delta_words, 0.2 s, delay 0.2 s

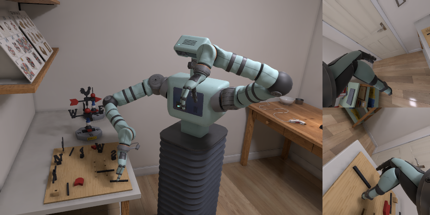R -186 754 1066, -31 95 -4, 11 0 -99, 51, tips 13 -5 104, 13 81 106, 5 36 63. L 117 305 891, 0 100 0, 60 0 80, 81, tips 13 10 103, 18 -89 104, 3 -90 105. Base. Camera 807, 1 34 94, 100 -4 0

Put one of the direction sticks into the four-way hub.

R down 12 tipaway 1 close 25t500519487i500483486m500500500 L right 0 B500500500
